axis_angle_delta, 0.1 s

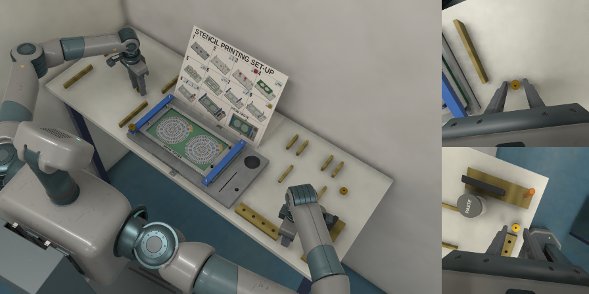R 371 -489 56, 0 0 -100, -100 1 0, 44. L 700 298 16, 1 0 -100, 36 93 0, 44. Base. Camera -203 -545 1339, 50 26 -83, 46 -89 0

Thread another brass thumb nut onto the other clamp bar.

right position: 0.0 0.0 0.0
left position: 0.0 0.0 0.0; gripper: 1.8
base: 0.0 0.0 0.0
